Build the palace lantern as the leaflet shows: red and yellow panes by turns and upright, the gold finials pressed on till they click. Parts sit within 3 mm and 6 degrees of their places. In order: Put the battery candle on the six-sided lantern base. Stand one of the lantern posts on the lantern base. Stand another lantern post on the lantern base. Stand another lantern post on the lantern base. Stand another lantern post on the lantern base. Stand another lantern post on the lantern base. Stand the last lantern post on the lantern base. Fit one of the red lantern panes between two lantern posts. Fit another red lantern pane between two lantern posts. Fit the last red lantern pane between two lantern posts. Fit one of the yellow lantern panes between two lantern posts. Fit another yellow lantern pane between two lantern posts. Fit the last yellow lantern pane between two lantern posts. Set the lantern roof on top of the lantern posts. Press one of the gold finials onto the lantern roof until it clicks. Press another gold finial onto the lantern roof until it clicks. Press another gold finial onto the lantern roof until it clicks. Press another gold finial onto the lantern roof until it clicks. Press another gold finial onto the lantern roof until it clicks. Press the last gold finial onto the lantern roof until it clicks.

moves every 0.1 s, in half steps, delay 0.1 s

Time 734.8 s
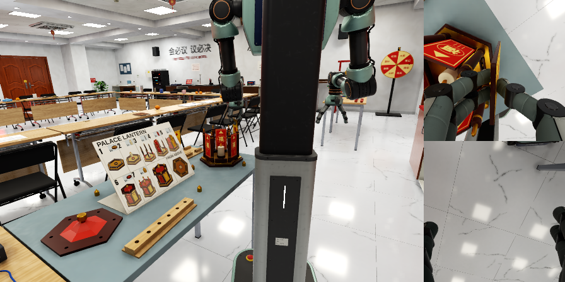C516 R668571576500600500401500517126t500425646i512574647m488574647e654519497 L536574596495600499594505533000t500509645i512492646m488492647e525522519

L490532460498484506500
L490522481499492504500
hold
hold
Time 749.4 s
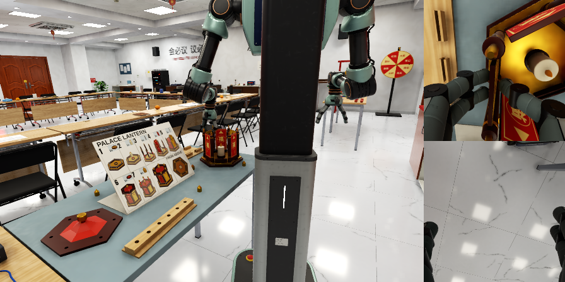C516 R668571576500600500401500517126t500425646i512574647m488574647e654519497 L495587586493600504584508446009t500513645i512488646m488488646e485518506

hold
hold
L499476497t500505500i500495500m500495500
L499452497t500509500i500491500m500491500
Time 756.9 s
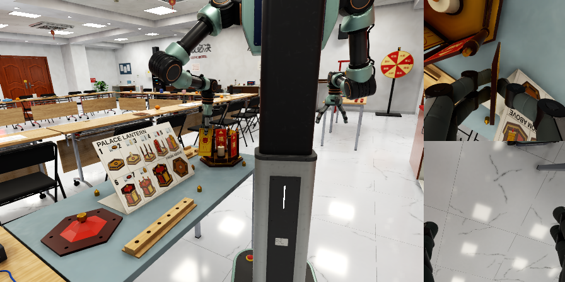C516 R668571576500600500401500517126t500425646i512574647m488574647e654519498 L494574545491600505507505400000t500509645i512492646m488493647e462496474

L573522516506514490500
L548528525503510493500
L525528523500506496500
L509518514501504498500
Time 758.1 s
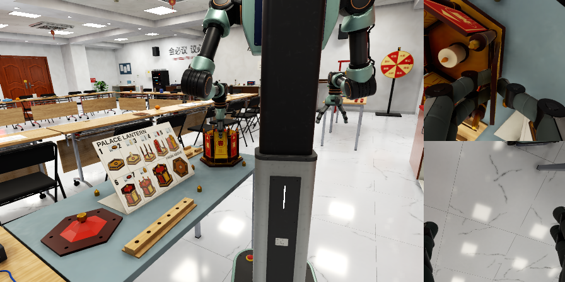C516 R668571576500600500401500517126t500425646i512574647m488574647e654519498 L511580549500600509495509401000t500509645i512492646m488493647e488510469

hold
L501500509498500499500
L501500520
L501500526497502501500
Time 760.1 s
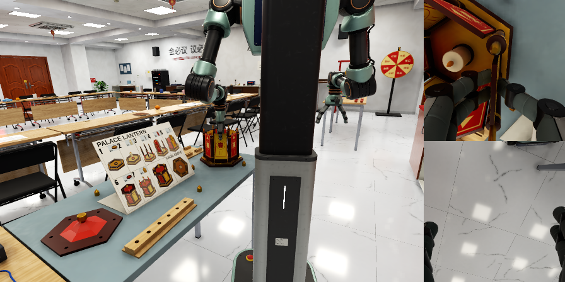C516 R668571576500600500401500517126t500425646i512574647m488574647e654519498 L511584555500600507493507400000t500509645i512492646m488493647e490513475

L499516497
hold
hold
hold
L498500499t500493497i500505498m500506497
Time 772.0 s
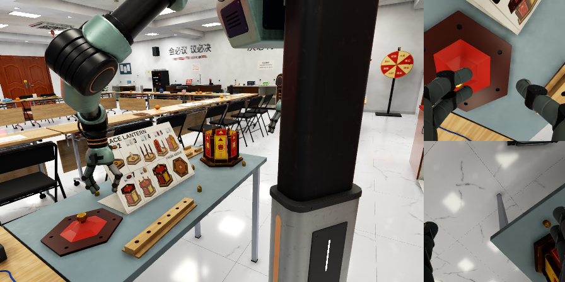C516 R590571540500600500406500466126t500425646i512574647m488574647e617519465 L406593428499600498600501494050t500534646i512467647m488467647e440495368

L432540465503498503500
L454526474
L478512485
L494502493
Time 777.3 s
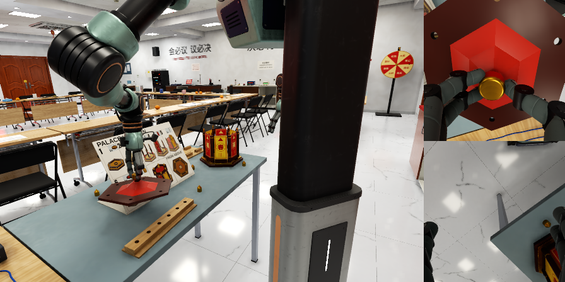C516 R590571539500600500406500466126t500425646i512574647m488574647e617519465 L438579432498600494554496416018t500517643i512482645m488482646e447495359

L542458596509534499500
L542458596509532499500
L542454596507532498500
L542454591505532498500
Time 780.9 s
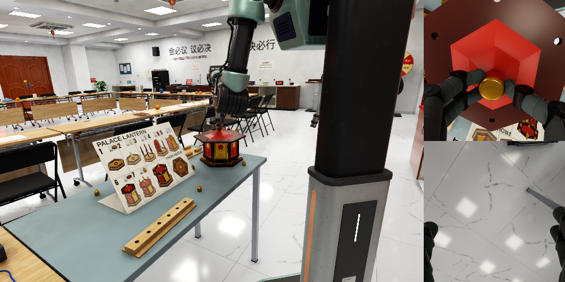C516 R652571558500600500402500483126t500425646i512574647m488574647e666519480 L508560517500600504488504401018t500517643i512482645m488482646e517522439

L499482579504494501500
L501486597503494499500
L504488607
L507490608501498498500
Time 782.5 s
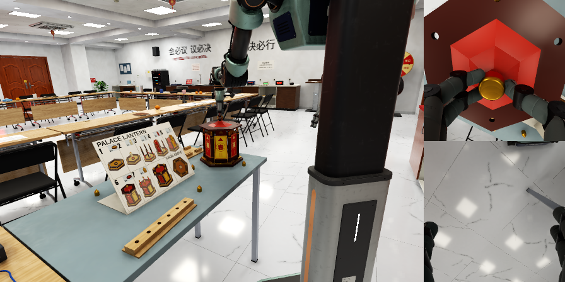C516 R652571558500600500402500483126t500425646i512574647m488574647e666519479 L511560574500600505494505400018t500517643i512482645m488482646e524503492

hold
hold
hold
L498496495
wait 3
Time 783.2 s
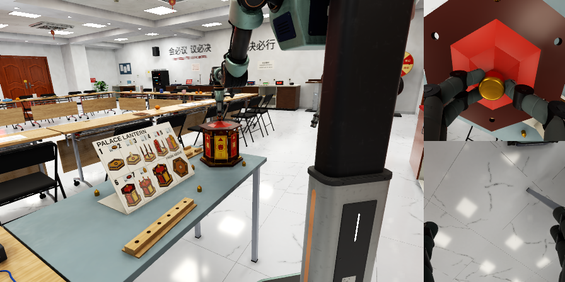C516 R652571558500600500402500483126t500425646i512574647m488574647e666519479 L511560574500600505494505400018t500517643i512482645m488482646e524504492

L502498501
L504502501
L504506500
L501508496
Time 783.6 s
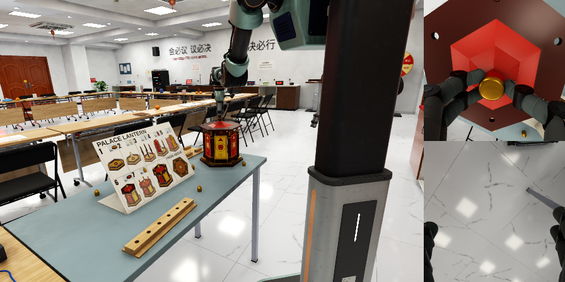C516 R652571558500600500402500483126t500425646i512574647m488574647e666519479 L511560574500600505494505400018t500517643i512482645m488482646e524503492

L500508496
L499508497
L501508498
L501508498t500466480i500529486
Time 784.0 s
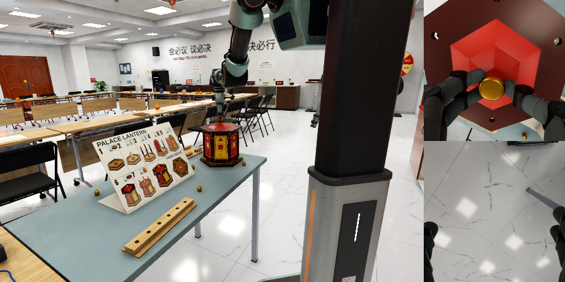C516 R652571558500600500402500483126t500425646i512574647m488574647e666519479 L511563574500600505494505400018t500517643i512482645m488482646e524503492

hold
L500500496
hold
hold
L499504497
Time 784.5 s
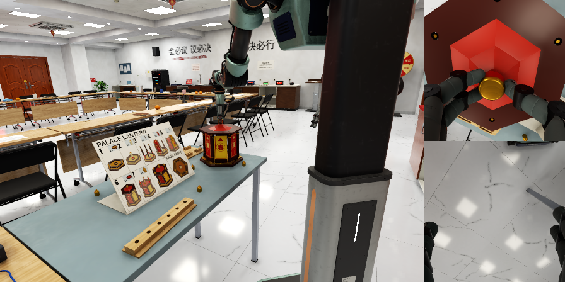C516 R652571558500600500402500483126t500425646i512574647m488574647e666519479 L511564574500600505494505400018t500517643i512482645m488482646e524503492

L501512498
L501514498
L501510498
hold
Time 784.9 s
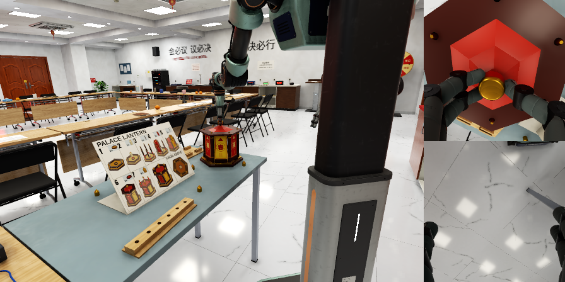C516 R652571558500600500402500483126t500425646i512574647m488574647e666519479 L512567574500600505494505400018t500517643i512482645m488482646e524503492

hold
hold
Lt500474486i500522490m500523490
Lt500491497i500508498m500508498
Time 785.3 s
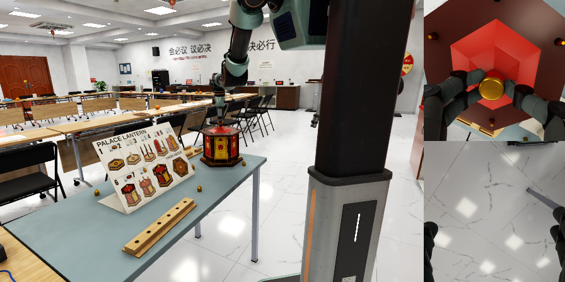C516 R652571558500600500402500483126t500425646i512574647m488574647e666519479 L512568574500600505494505400018t500517643i512482645m488482646e524503493

Lt500501500i500499500m500499500
Lt500502500i500498500m500498500
Lt500503500i500497500m500497500
Lt500503500i500496500m500497500
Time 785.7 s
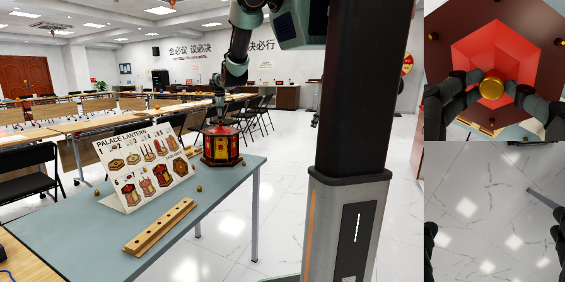C516 R652571558500600500402500483126t500425646i512574647m488574647e666519479 L512568574500600505494505400023t500520644i512480646m488480646e524503493

Lt500511501i500490500m500490500
L499494497
L499480497t500508501
L499464497i500497501
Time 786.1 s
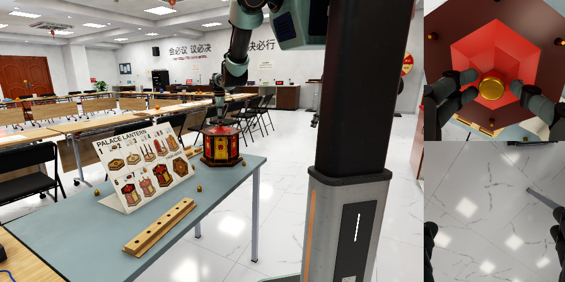C516 R652571558500600500402500483126t500425646i512574647m488574647e666519479 L512568574500600505494505400035t500526644i512474646m488474646e524503492

L501456496
L500456494
L504462480
L505468465
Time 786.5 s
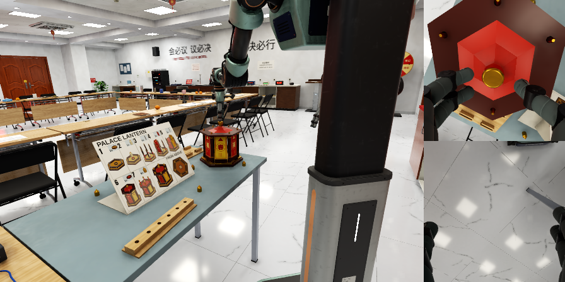C516 R652571558500600500402500483126t500425646i512574647m488574647e666519479 L512560574500600505494505400045t500531645i512469647m488469646e524503492

L510476448
L509480437
L510486442
L506490457
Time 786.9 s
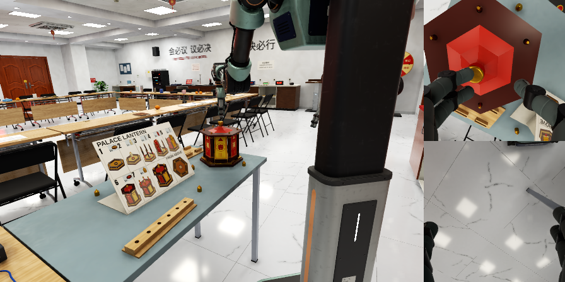C516 R652571558500600500402500483126t500425646i512574647m488574647e666519479 L513555565500600506494506400045t500531645i512469647m488469646e526510484

L504496478
hold
hold
hold
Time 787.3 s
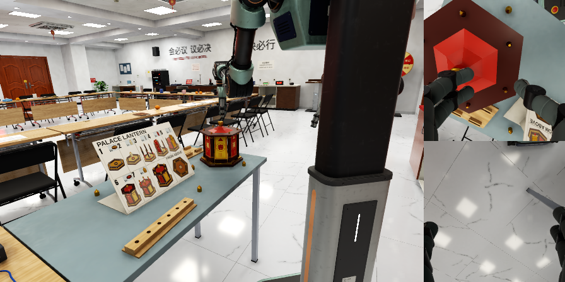C516 R652571558500600500402500483126t500425646i512574647m488574647e666519479 L514554559500600505494505400045t500531645i512469647m488469646e527513479

hold
B501501495
B503504482
L499498497 B505508464
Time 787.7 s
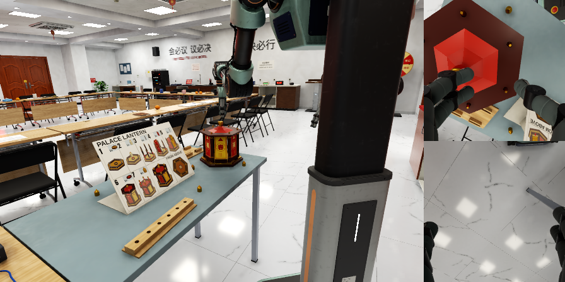C516 R653571558500600500401500483126t500425646i512574647m488574647e666519479 L515554560500600505493505400045t500531645i512469647m488469646e527513480

B507511447
B509513436
B511514431
B511514432
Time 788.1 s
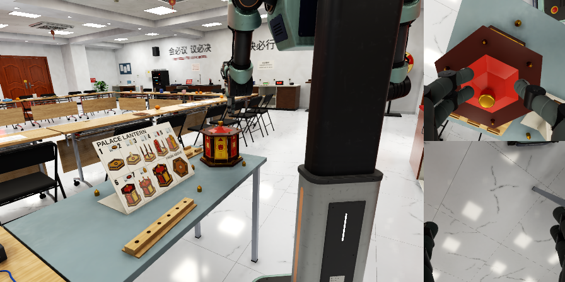C516 R665571551500600500400500496126t500425646i512574647m488574647e667519471 L528554571501600505480505402045t500531645i512469647m488469646e530512490

B510513436
B507511448
B505507464
B502504482
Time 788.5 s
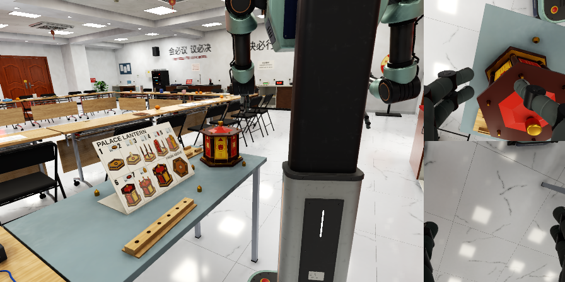C516 R679571540500600500401500514126t500425646i512574647m488574647e667519461 L548554584502600505463505407045t500531645i512469647m488469646e535512504

hold
hold
hold
hold
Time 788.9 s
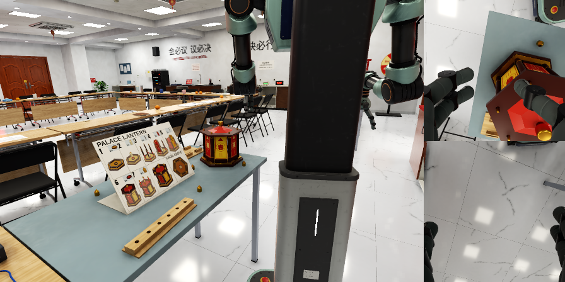C516 R681571537500600500402500517126t500425646i512574647m488574647e667519458 L552554586502600505460505408045t500531645i512469647m488469646e536513506

hold
L495512481501498503500i500501500
L490528460502496505500t500490498i500508498m500507499
L487546435503492508500t500497501i500504500m500503501
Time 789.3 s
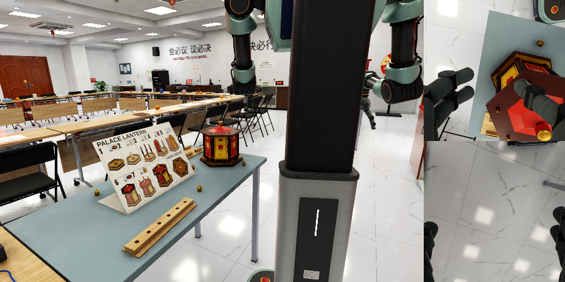C516 R681571537500600500402500517126t500425646i512574647m488574647e667519459 L551555585501600505461505408045t500531645i512469647m488469646e536513505

L482556420505490510500t500490498i500508498m500508499
L482560414503490508500t500478492i500519495m500518495
L486562415503490503500t500502500i500499500m500500501
L490566427502492501500t500509503i500494502m500495502
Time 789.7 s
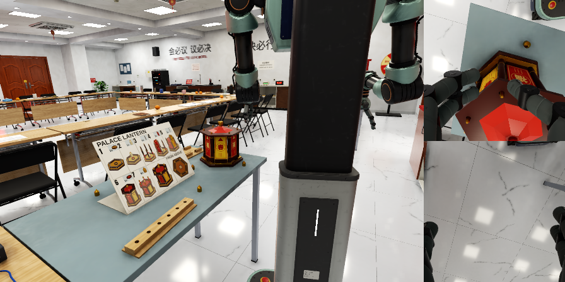C516 R681571537500600500402500517126t500425646i512574647m488574647e667519459 L548565570495600507466505406024t500519643i512479645m488478645e537520488

L494570444501494498500
L493584457498494499500
L492596465497492503500t500502500m500498500
L490604470497490507500
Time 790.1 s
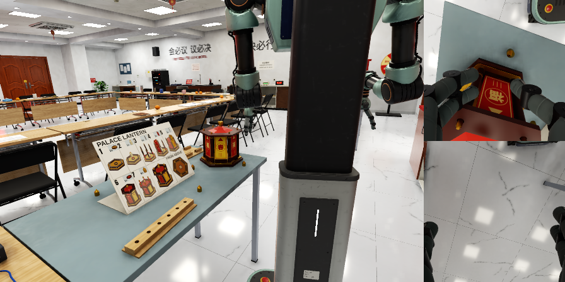C516 R681571537500600500402500517126t500425646i512574647m488574647e667519459 L547581558495600508471506405036t500527646i512474647m488474647e536523475

L488598476499488513500
L486586480502490516500
L486572486503490514500
L487554490502492511500
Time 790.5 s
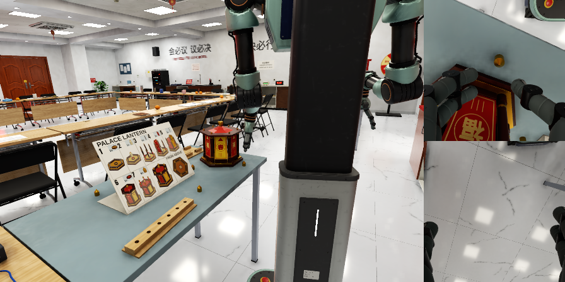C516 R681571537500600500402500517126t500425646i512574647m488574647e667519459 L545601553486599506478502403038t500528645i512473647m488473647e537523474

L487538495503494508500
L493518497
L497506497501498503500
hold
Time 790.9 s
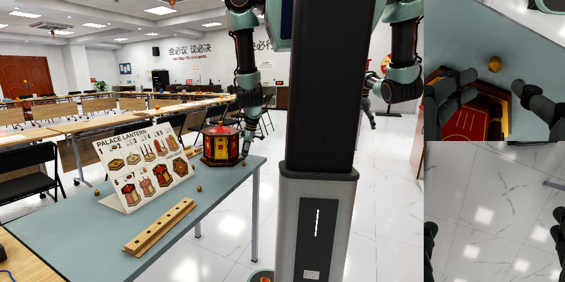C516 R681571537500600500402500517126t500425646i512574647m488574647e667519459 L542610552480598506482503402038t500528645i512473647m488473647e537522476

L501498498500500500500
L501502498t500496500i500504500m500505500
L499522497t500495500i500505500
L499542497i500505500m500505500
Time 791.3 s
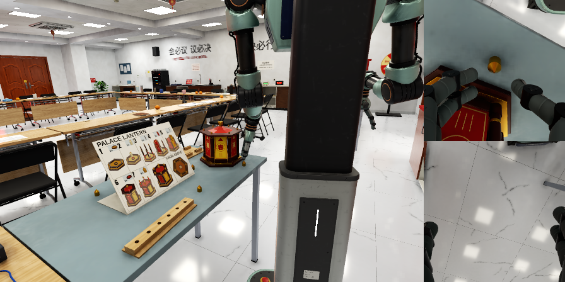C516 R681571537500600500402500517126t500425646i512574647m488574647e667519459 L543610552480598506482503402037t500527645i512474647m488474647e538522476

L498546499t500498500i500501500m500501500
L498538499t500490497i500508498m500508498
L498520499501500498500t500498500i500502500m500502500
Lt500491497i500508498m500508498
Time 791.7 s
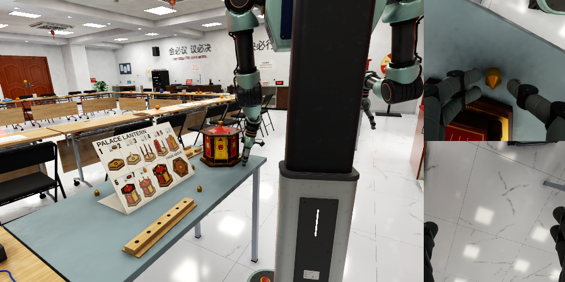C516 R681571537500600500402500517126t500425646i512574647m488574647e667519459 L543619552480598506482503402026t500522645i512479646m488479647e538521481

Lt500503502i500498501m500499501
Li500498501
Lt500503502i500498501m500499501
L499500497t500496500i500504500m500504500
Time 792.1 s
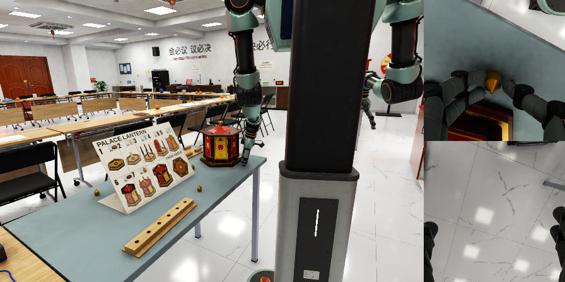C516 R681571537500600500402500517126t500425646i512574647m488574647e667519459 L542620551480598506482503402020t500519645i512481646m488482646e537521481

L499502497t500495500i500505500m500505500
Lt500495500i500505500m500505500
Lt500499500i500501500m500501500
L501490498t500489496i500508497m500508497
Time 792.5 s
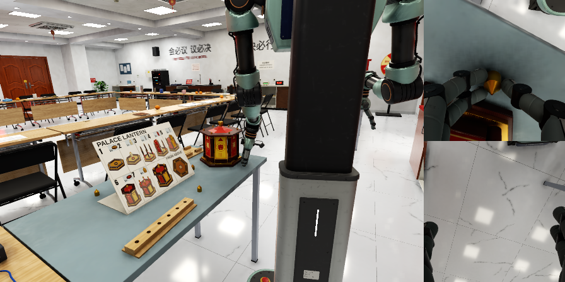C516 R681571537500600500402500517126t500425646i512574647m488574647e667519459 L542620551480598506482503402014t500516646i512485647m488485647e537521481

L501476498t500480490i500515493m500515493
L503462493500498496500t500476487i500519491m500519491
L505454487501498492500t500478488i500517492
L508448484500498489500t500478488i500518492m500519491
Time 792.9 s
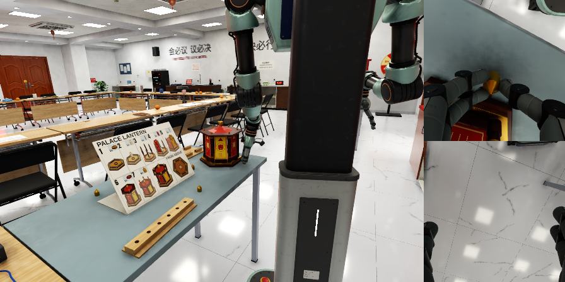C516 R681571537500600500402500517126t500425646i512574647m488574647e667519459 L543616551481598506483503402009t500513644i512487645m488487646e537522478

L508446486500498489500
L504436495499498491500
L500420504497500490500
L503402514497504490500
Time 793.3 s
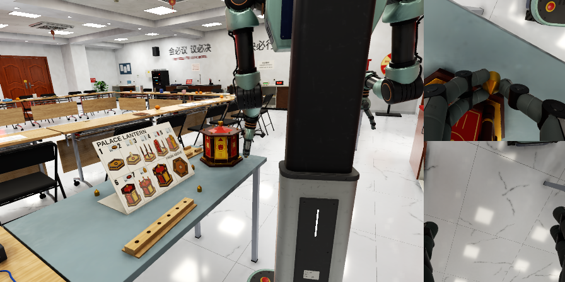C516 R681571537500600500402500517126t500425646i512574647m488574647e667519459 L545605549488599506484504401008t500513644i512487645m488487646e536523471

L506398517497508490500
L506394524500508496500
L498392532503504499500
L494406538503500503500
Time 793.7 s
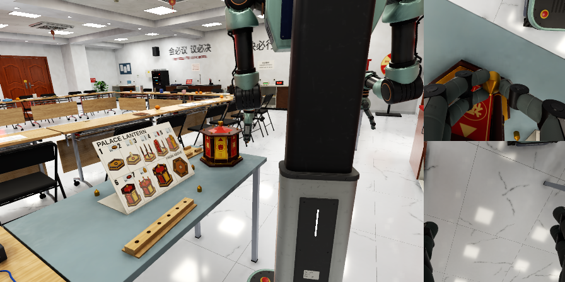C516 R681571537500600500402500517126t500425646i512574647m488574647e667519459 L546585552494600505480504402008t500513644i512487645m488487646e535523471

L485428544503498508500
L472448556504498512500
L454464568507498516500
L450478567505498515500
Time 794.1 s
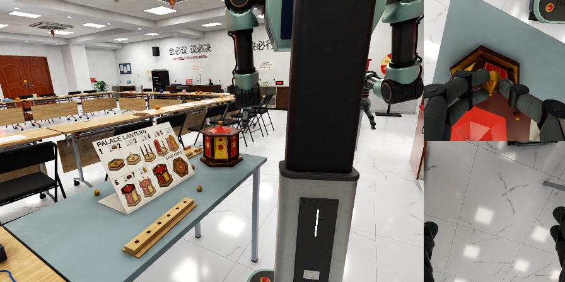C516 R681571537500600500402500517126t500425646i512574647m488574647e667519459 L543569562490599508481506402008t500513644i512487645m488487646e535522479

L459488551504498512500
L475494531
L490498509
L498498499502498501500
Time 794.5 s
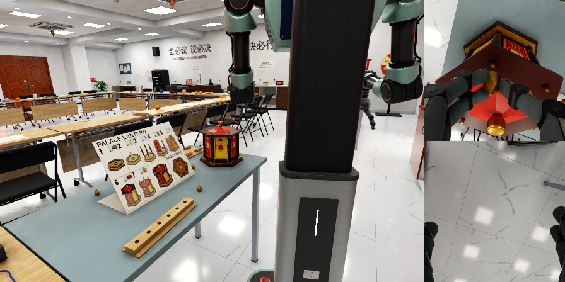C516 R681571537500600500402500517126t500425646i512574647m488574647e667519459 L534566573481598510481507402008t500513644i512487645m488487646e532520489

hold
hold
hold
hold
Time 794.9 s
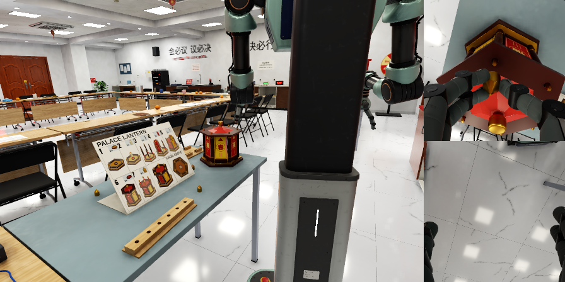C516 R681571537500600500402500517126t500425646i512574647m488574647e667519459 L534566573481598511482507402008t500513644i512487645m488487646e532520489

hold
L498500499
hold
hold
L501498498
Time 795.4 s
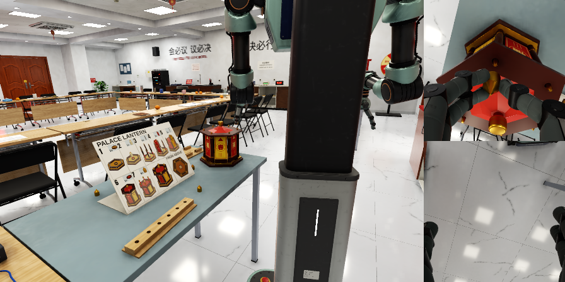C516 R681571537500600500402500517126t500425646i512574647m488574647e667519459 L534566573481598511482507402008t500513644i512487645m488487646e531520489

L505502498497500497500
L508506497495500496500
L506516496
L503524497
L501522498
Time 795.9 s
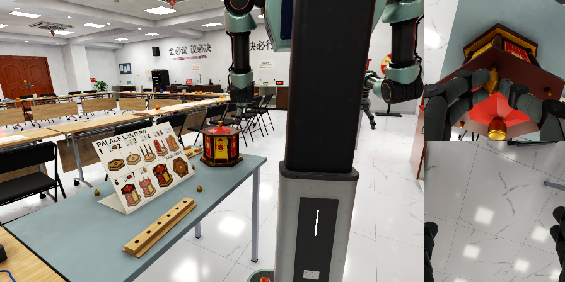C516 R681571537500600500402500517126t500425646i512574647m488574647e667519459 L536568573483598509482506402008t500513644i512487645m488487646e532520490

L499516497
L499512497
L499510497
L499506497
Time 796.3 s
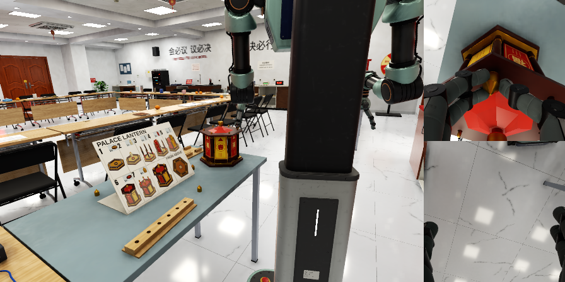C516 R681571537500600500402500517126t500425646i512574647m488574647e667519459 L536572573482598509482506402008t500513644i512487645m488487646e532520490

hold
hold
hold
L499506497t500468480i500527487m500528486
L497514497498500499500t500465476i500530484m500531483
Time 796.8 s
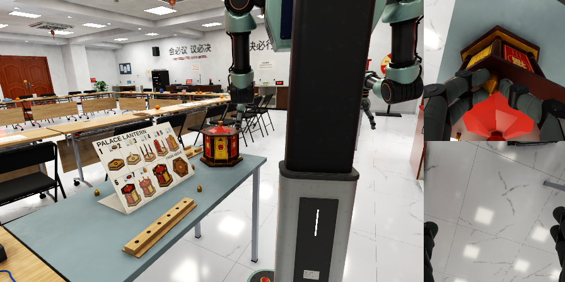C516 R681571537500600500402500517126t500425646i512574647m488574647e667519459 L536573573482598509482506402008t500513644i512487645m488487646e532520489

L498522495t500464475i500530483m500532482
L498528495496500500500m500531482
L497536492
L495542490494500500500
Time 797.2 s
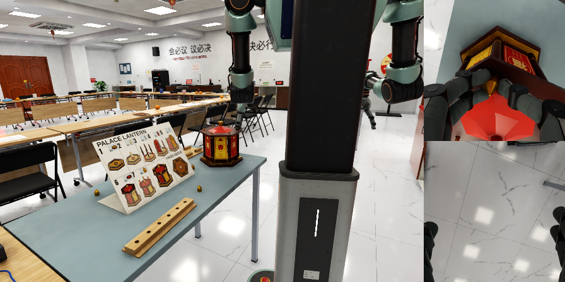C516 R681571536500600500402500517126t500425646i512574647m488574647e667519459 L536575573482598509482505402007t500512643i512487645m488488645e532520490

L495542490
hold
hold
L497524492496500500500
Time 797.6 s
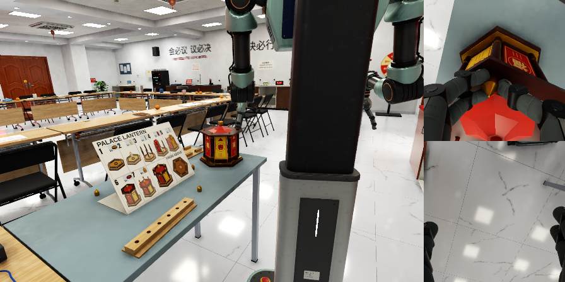C516 R681571536500600500402500517126t500425646i512574647m488574647e666519459 L536575573482598509482506402007t500511643i512487645m488487645e532519491

L496508494496500499500
L496498499498500499500
L498490499500500500500
L500490496
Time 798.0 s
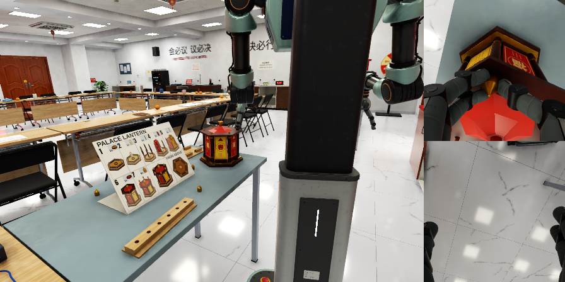C516 R681571537500600500402500517126t500425646i512574647m488574647e667519459 L536575573483598508482505402007t500511643i512487645m488487645e531520490

L500490496
hold
hold
hold
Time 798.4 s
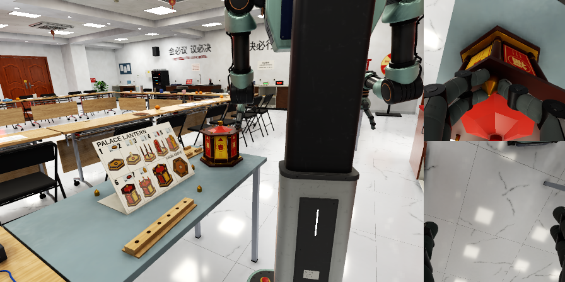C516 R681571537500600500402500517126t500425646i512574647m488574647e667519459 L536574573483598509482506402007t500511643i512487645m488487645e532520489

L498502499t500476486i500521491m500521490
L499506497t500494497i500505498m500505498
Lt500501500i500499500m500499500
Lt500502500i500498500m500498500
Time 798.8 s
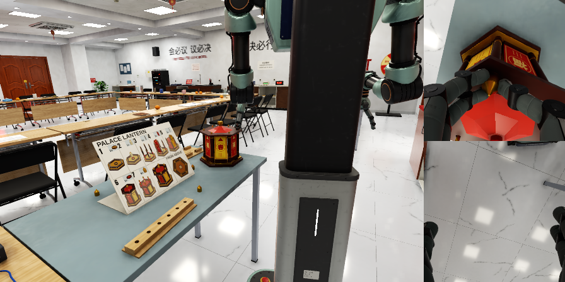C516 R681571537500600500402500517126t500425646i512574647m488574647e667519459 L536575573483598509482505402008t500512643i512486645m488487646e532520489

Lt500503500i500497500m500497500
Lt500505500i500495500m500495500
Lt500513501i500488500m500488500
L500496500t500512502i500489501
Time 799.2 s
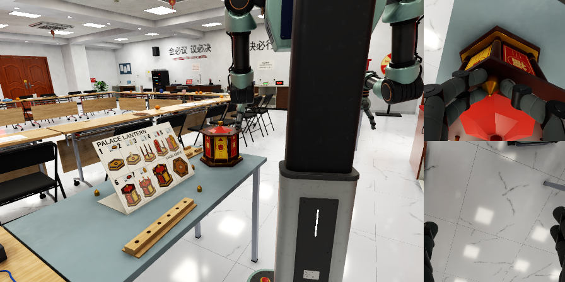C516 R681571537500600500402500517126t500425646i512574647m488574647e667519459 L536575573483598509482505402014t500515643i512484646m488484646e532520489

L499478497i500493501m500493501
L497458497
L490452494501496498500
L478456491501492498500
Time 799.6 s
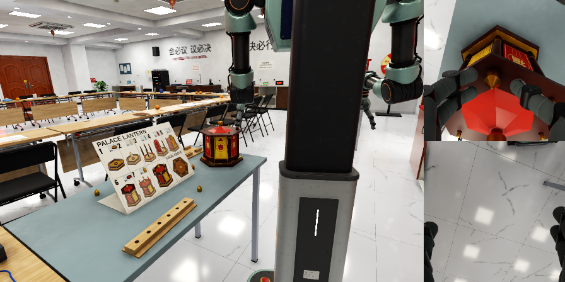C516 R681571537500600500402500517126t500425646i512574647m488574647e667519459 L536571573483598509482505402037t500527645i512473646m488473647e532520489

L452458481500480496500
L426460469500468494500
L408466462500462494500
L404476460500460496500
